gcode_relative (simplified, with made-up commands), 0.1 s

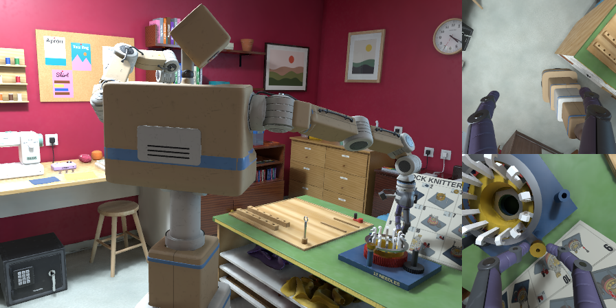R 313 -687 881, 1 0 -100, 99 16 1, 25, tips 0 -23 145, 0 19 147. L 454 280 1163, 0 0 -100, 0 -100 0, 126, tips 0 75 146, 0 -74 147. Base. Camera -1069 -448 1380, 95 26 -19, 27 -96 2

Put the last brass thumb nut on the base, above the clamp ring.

T1 G91 G1 X0.0 Y0.0 Z0.0 A0.0 B0.0 C0.0 S29.2
T1 M100 (thumb) 0.0 1.8 0.0
T1 M100 (index) 0.0 2.9 0.0
